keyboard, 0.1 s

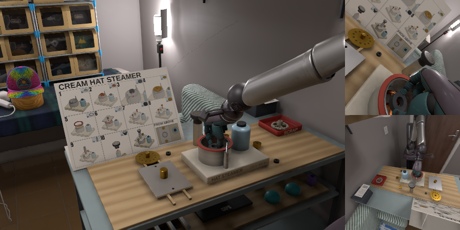R 123 499 894, 5 100 7, -44 -4 90, 18, tips 15 25 124, 15 71 125, 6 45 62, -11 42 56, -22 42 51. Base. Camera 586, -1 40 92, 100 2 0

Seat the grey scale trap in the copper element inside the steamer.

> f2 x15
